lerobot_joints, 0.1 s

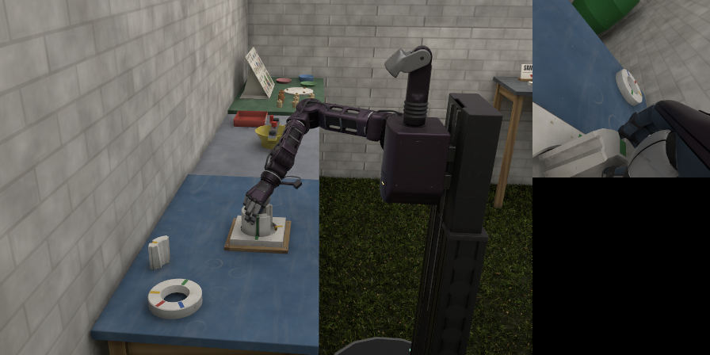R joints 94 30 -112 109 49 -30 31, 501 45 82, 30 7 -95, 33 93 17, 21, tips 12 27 105, 19 60 105, 3 61 104, -8 34 55, -18 33 50. Torso joints 625. Base. Camera 322 1437 807, 10 -92 -39, -99 -10 0
{"j1.pos": 94.4, "j2.pos": 30.5, "j3.pos": -111.5, "j4.pos": 109.3, "j5.pos": 48.6, "j6.pos": -29.9, "j7.pos": 31.1, "grip.pos": 27, "thumb_x.pos": 12.4, "thumb_y.pos": 26.6, "thumb_z.pos": 105.1, "index_x.pos": 18.9, "index_y.pos": 60.3, "index_z.pos": 104.8, "middle_x.pos": 2.9, "middle_y.pos": 61.1, "middle_z.pos": 104.3, "ring_x.pos": -7.9, "ring_y.pos": 34.1, "ring_z.pos": 55.4, "little_x.pos": -17.6, "little_y.pos": 32.5, "little_z.pos": 50.4, "t1.pos": 625.1, "forward.pos": 0.0, "left.pos": 0.0, "turn_left.pos": 0.0}

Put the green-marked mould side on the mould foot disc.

{"j1.pos": 94.5, "j2.pos": 30.5, "j3.pos": -111.5, "j4.pos": 109.4, "j5.pos": 48.7, "j6.pos": -29.9, "j7.pos": 31.1, "grip.pos": 10, "thumb_x.pos": 13.4, "thumb_y.pos": 26.7, "thumb_z.pos": 105.1, "index_x.pos": 18.9, "index_y.pos": 59.3, "index_z.pos": 104.8, "middle_x.pos": 2.9, "middle_y.pos": 60.0, "middle_z.pos": 104.3, "ring_x.pos": -8.0, "ring_y.pos": 34.2, "ring_z.pos": 54.8, "little_x.pos": -17.4, "little_y.pos": 32.5, "little_z.pos": 50.5, "t1.pos": 625.2, "forward.pos": -0.1, "left.pos": -0.2, "turn_left.pos": 0.0}
